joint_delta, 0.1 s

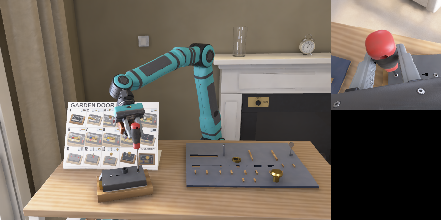R joints 37 8 92 52 64 98, 757 -334 225, 70 36 -62, 46 -89 0, 32. Camera 1789 -126 681, -94 -9 -33, -8 100 -3

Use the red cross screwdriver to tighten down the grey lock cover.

R493487517493454536491
